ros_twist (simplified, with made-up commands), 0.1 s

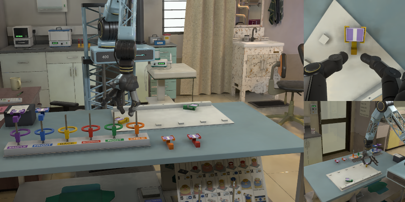R 614 -34 61, -2 -2 -100, -83 -56 3, 27, tips 0 -26 176, 30 125 157, 0 24 178, -30 124 157. Base. Camera 2092 -330 524, -93 26 -27, 27 96 -1

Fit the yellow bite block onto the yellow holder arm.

twist: {linear: {x: 0.000, y: -0.001, z: -0.078}, angular: {x: 0.00, y: 0.00, z: 0.00}}
gripper: {position: 0.027}
thumb: {thumb_x: 0.000, thumb_y: 0.000, thumb_z: 0.000}
index: {index_x: 0.000, index_y: 0.000, index_z: 0.000}
middle: {middle_x: 0.000, middle_y: 0.000, middle_z: 0.000}
ring: {ring_x: 0.000, ring_y: 0.000, ring_z: 0.000}
cmd_vel: {linear: {x: 0.000, y: 0.000}, angular: {z: 0.00}}
